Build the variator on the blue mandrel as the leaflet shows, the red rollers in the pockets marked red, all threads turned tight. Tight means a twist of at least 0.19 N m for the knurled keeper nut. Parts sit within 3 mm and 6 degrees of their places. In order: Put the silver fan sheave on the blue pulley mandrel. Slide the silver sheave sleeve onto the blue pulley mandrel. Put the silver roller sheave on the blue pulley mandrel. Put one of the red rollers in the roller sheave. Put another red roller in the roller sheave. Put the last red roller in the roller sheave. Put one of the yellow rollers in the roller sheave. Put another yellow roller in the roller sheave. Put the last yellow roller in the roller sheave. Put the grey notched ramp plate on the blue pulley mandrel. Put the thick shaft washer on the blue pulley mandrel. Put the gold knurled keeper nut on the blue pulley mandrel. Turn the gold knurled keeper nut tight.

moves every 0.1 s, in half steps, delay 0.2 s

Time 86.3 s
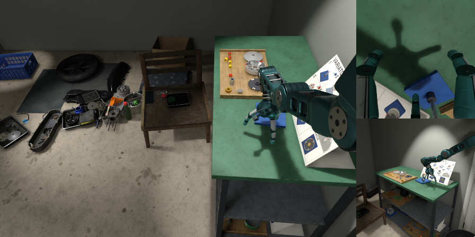C546 R577725446500600500482500598148t500416653i573542653m427542653e575643402

hold
B500500502
B500500506
B500500513
B500500520
B500500526
R498500500 B500500532
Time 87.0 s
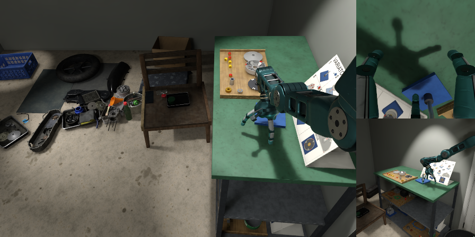C546 R572725446500600500479500598148t500416653i573542653m427542653e572643402

B500500538
R498500500 B500500543
B500500548
B500500553
B500500558
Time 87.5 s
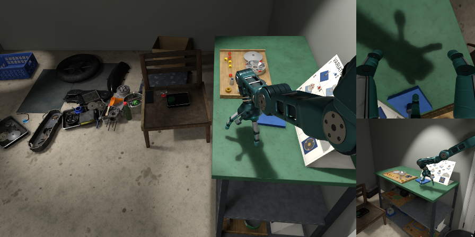C546 R552725443500600500464500593148t500416653i573542653m427542653e558642400

B500500563
B500500567
R498500500 B500500570
B500500574
B500500577
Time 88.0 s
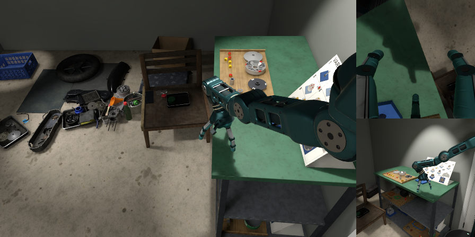C546 R521725432500600500443500582148t500416653i573542653m427542653e537642392

R500500498 B500500579
B500500580
B500500582
B500500584
B500500584
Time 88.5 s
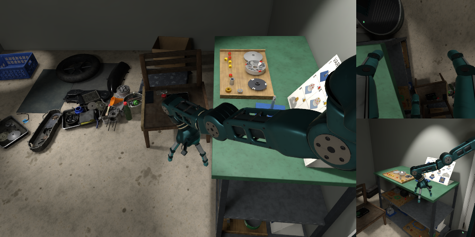C546 R487725409500600500421500561148t500416653i573542653m427542653e515642375

B500500584
B500500583
B500500583
B500500581
B500500579
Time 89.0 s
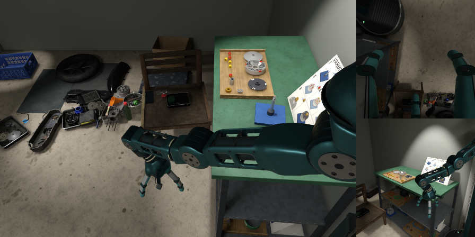C546 R461725374500600500405500533148t500416653i573542653m427542653e498642352

B500500577
B500500573
B500500570
B500500567
B500500563
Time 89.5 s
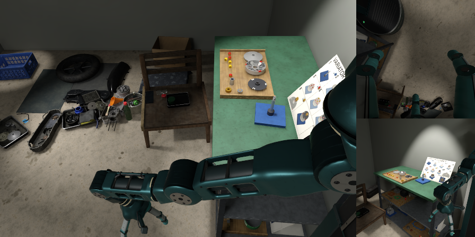C546 R448725338500600500400500504148t500416653i573542653m427542653e490642326

B500500558
B500500553
B500500547
R500500502 B500500542
B500500537
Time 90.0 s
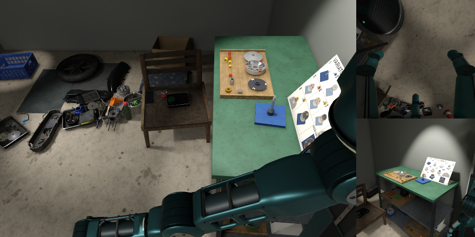C546 R445725309500600500402500482148t500416653i573542653m427542653e489642307

B500500531
B500500525
R500500502 B500500519
B500500513
B500500506
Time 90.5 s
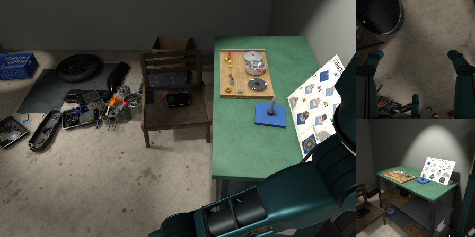C546 R447725295500600500404500472148t500416653i573542653m427542653e490642298

hold
hold
hold
R498500500498498500500
R492498500496494502500
R486496501494490506500
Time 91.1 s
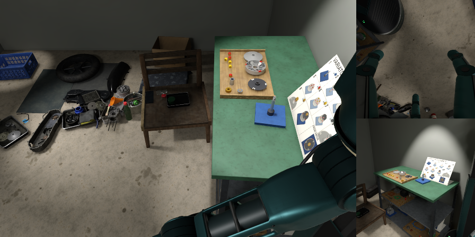C546 R447725293500600499405500470148t500416653i573542653m427542653e490641296

R480494503491484509500
R476492505487478511500
R472486506485472513500
R471482508485466513500
R473478510485462515500
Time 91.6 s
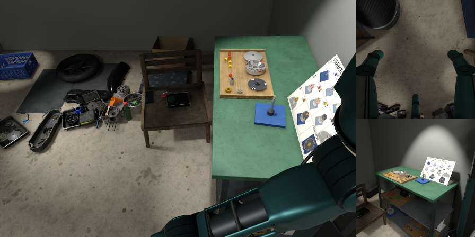C546 R441723293494599490410490457148t500416653i573542653m427542653e492644298

R475474514487458517500
R481468521489454517500
R488462525491450515500
R496460532495448516500
R504458538501448516500
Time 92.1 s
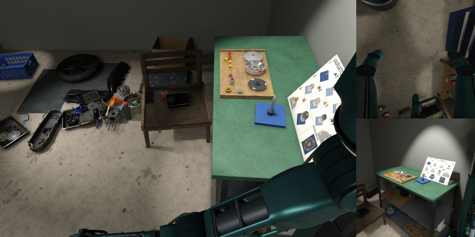C546 R435716297487596474437471428148t500416653i573542653m427542653e496651302

R511458545505446514500
R521456549507446510500
R529456552511450509500
R535456554516452507500
R541458557520454503500
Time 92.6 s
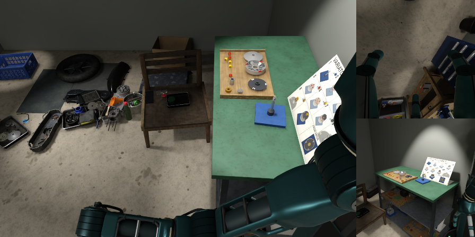C546 R438703310490595471488470405148t500416653i573542653m427542653e506660308

R543460557520458501500
R545462555520464499500
R545466551520468499500
R541468547520472497500
R538472540518478497500
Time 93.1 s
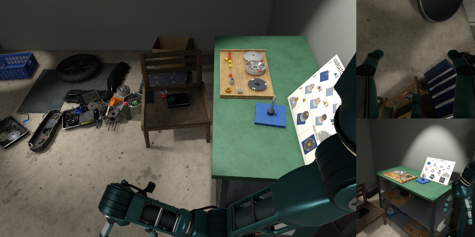C546 R450692326496599486526488404148t500416653i573542653m427542653e514666311

R532478532514482497500
R527482524512488497500
R519488517508492496500
R509494509504496498500
hold
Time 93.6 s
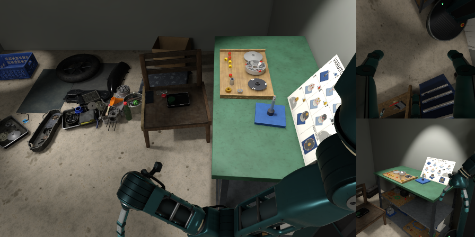C546 R459686335500600499540499408148t500416653i573542653m427542653e518668312

R500500500
hold
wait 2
B502500498
B506500494
B511500488
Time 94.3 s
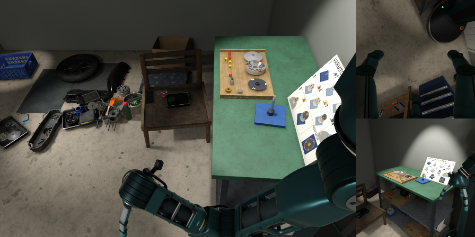C546 R459685335500600500540500408148t500416653i573542653m427542653e518668312

B516500483
B520500479
R496502502 B523499475
B527499470
B532499467
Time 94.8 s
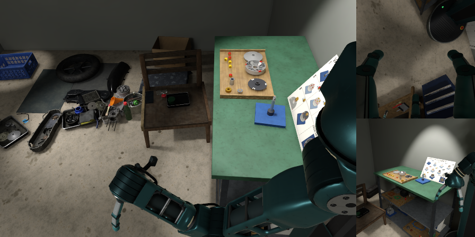C546 R452686341500600500534500406148t500416653i573542653m427542653e509668314

B536499464
B539499459
B542498455
B546498450
R500500502 B549498448
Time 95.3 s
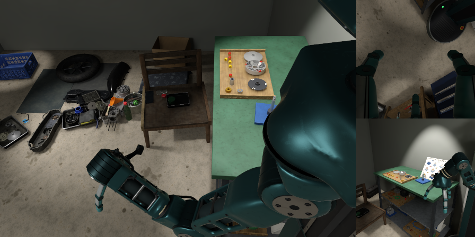C546 R439685353500600500521500402148t500416653i573542653m427542653e495668318

B552497445
R500500502 B556497441
B559497439
R498502502 B561496436
B563496433
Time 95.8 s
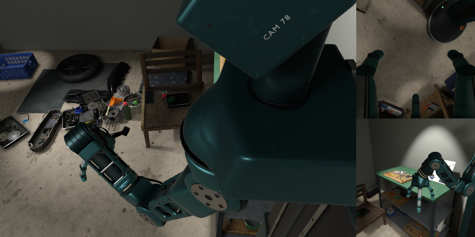C546 R422685379499600500498500400148t500416653i573542653m427542653e465668334

B565496433
B567495430
B569495427
B570495427
B572495425
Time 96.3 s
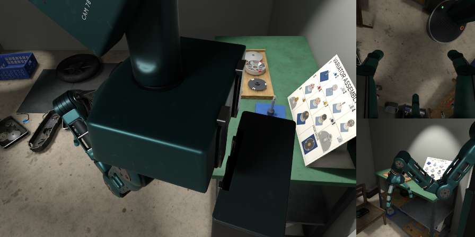C546 R410685413500600500471500404148t500416653i573542653m427542653e439668357

B573494424
B574494423
B573494424
B574494424
B574494423
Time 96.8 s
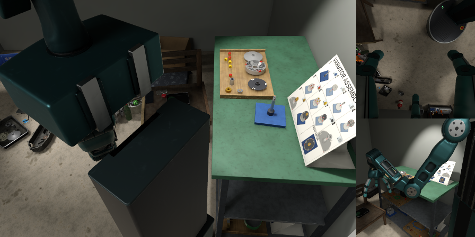C546 R407685453500600500444500417148t500416653i573542653m427542653e419668391

B574494424
B573494424
B573494425
B571494426
B570495428
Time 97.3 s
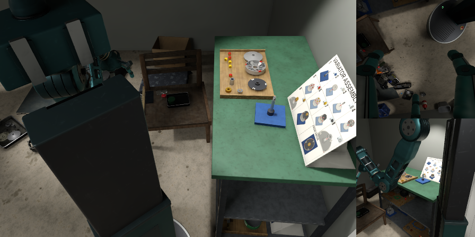C546 R416685488500600500423500436148t500416653i573542653m427542653e410668421

B569495430
B567495431
B565495433
B563495436
B561496439
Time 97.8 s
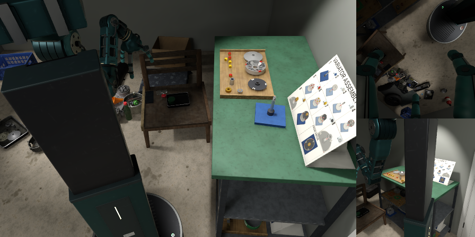C546 R434685521500600500408500460148t500416653i573542653m427542653e410668459

B558496442
B555497445
B552497449
B549497452
B546498455
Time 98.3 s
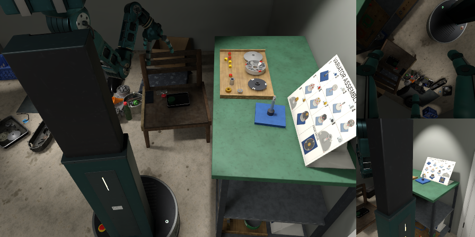C546 R459686546500600500401500485148t500416653i573542653m427542653e421668495

B543498460
B539498462
B535499466
B531499472
R498498498 B528499475
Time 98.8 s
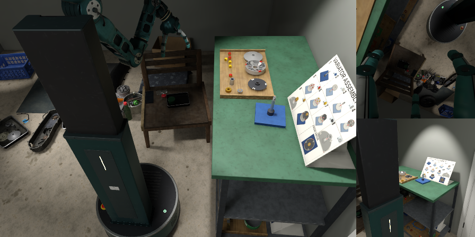C546 R477686557500600500400500501148t500416653i573542653m427542653e430668512

B524499478
B520500484
B515500488
B511500490
R498498498 B507500492
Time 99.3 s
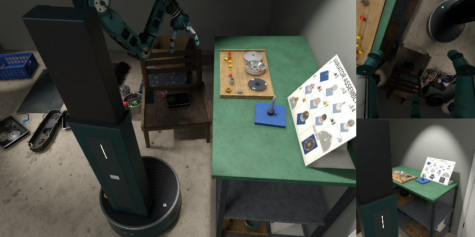C546 R488686564500600500401500510148t500416653i573542653m427542653e438668523

B503500495
B503500493
B506500484
B512500474
R504502502 B517499466
